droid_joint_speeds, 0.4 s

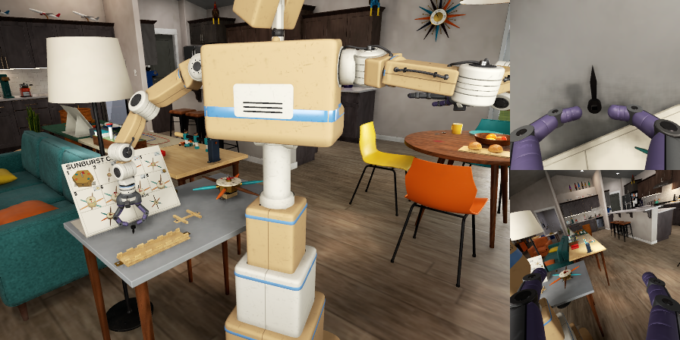R joints 105 123 -100 101 -56 70 144, 234 -451 495, 54 83 -14, 79 -56 -27, 126, tips 0 -74 146, 0 74 147. L joints -11 66 -119 67 38 -5 52, -138 569 13, 0 0 -100, -67 74 0, 30, tips 0 24 130, 0 -23 131. Torso joints 697. Base. Camera -1069 -385 637, 87 38 -31, 40 -92 -2

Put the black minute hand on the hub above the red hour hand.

[0.00, 0.00, 0.00, 0.00, 0.00, 0.00, 0.00, 0.00, 0.000, 0.000, 0.000, 0.000, 0.000, 0.000, -0.03, -0.11, 0.04, -0.18, -0.03, 0.04, 0.07, 0.76, 0.000, 0.000, 0.000, 0.000, 0.000, 0.000, 0.000, 0.000, 0.000, 0.000]
